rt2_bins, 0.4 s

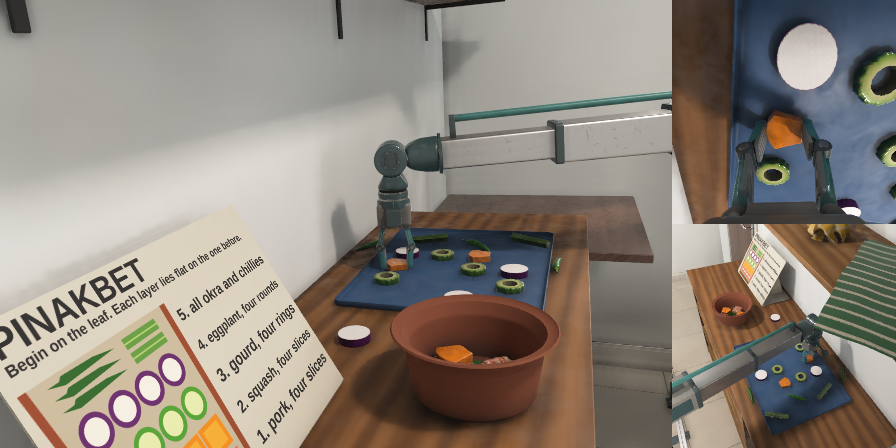R 369 -803 20, 0 0 -100, -38 92 0, 43. Base. Camera 1489 -303 447, -84 -48 -26, -48 87 -8

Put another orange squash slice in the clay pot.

0 145 138 168 128 128 160 146 128 128 128
